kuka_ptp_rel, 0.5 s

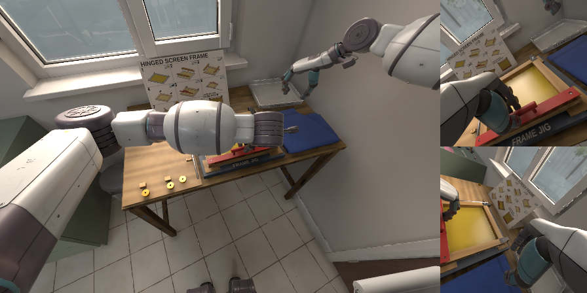R joints 113 70 -97 95 107 -51 -30, 728 -400 223, -1 0 -100, 68 74 -1, 50, tips 22 23 153, 30 93 155, 6 93 154. L joints 92 12 -92 113 35 -106 109, 566 -162 107, 0 0 -100, -98 -22 0, 10, tips 22 -40 153, 35 -69 154, 10 -71 155. Torso joints 486. Base. Head -8 54. Camera 185 -10 641, 59 -8 -80, -13 -99 0

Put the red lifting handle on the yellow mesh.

R: PTP_REL {A1 0.09, A2 0.02, A3 0.04, A4 0.02, A5 0.00, A6 -0.06, A7 0.02}
R: GRIP(50.1)
L: PTP_REL {A1 0.24, A2 0.03, A3 -0.63, A4 -0.29, A5 0.01, A6 0.61, A7 0.33}
L: GRIP(0.0)
